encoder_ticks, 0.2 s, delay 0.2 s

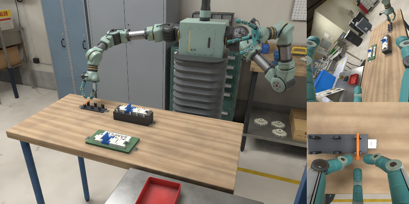R joints 68 78 -79 86 -117 68 -68, 506 -557 955, 37 -1 -93, -47 -86 -18, 25, tips 0 -20 147, 18 10 147, -18 10 147. L joints 37 43 26 135 -103 98 -137, 377 219 1321, 49 -86 -12, -83 -42 -37, 142, tips 0 82 147, 71 -41 147, -71 -41 147. Torso joints 443. Base. Camera 1649 290 1571, -84 -33 -43, -36 93 -1
2819,2930,1147,3030,718,2817,1279,25,0,-20,147,18,10,147,-18,10,147,2467,2537,2342,3589,873,3161,484,142,0,82,147,71,-41,147,-71,-41,147,443,0,0,2048

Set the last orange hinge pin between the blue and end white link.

2811,2927,1146,3024,722,2805,1279,25,0,-20,147,18,10,146,-18,10,147,2467,2537,2342,3590,873,3161,485,142,0,82,147,71,-41,147,-71,-41,147,443,0,0,2048
